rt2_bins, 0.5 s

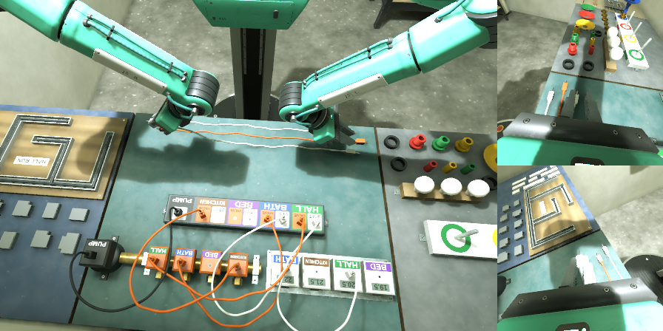R 442 -225 129, -12 -70 -71, -97 24 -7, 12. L 436 288 92, 2 79 -61, 100 -2 1, 19. Base. Camera 858 50 747, -44 -3 -90, -7 100 0

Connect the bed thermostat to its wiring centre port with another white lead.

0 128 128 128 128 128 128 255 125 126 96 134 129 121 211 128 128 128
